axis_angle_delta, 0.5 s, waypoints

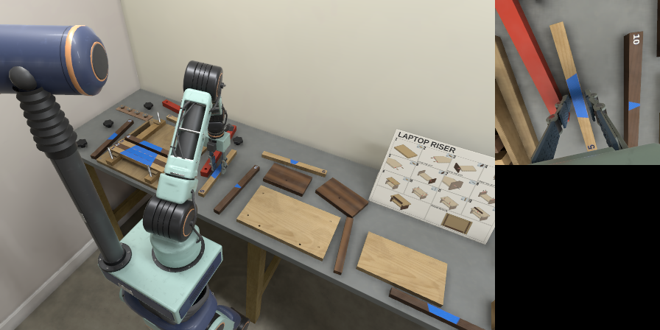R 496 171 35, 0 -1 -100, 7 -100 1, 35. Base. Camera -328 -409 991, 64 34 -68, 48 -88 2

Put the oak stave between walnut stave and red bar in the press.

position: 0.0 0.0 -0.8; rotation: 0.25 -0.97 -0.03 0.1; gripper: 1.5
base: 0.0 0.0 0.0
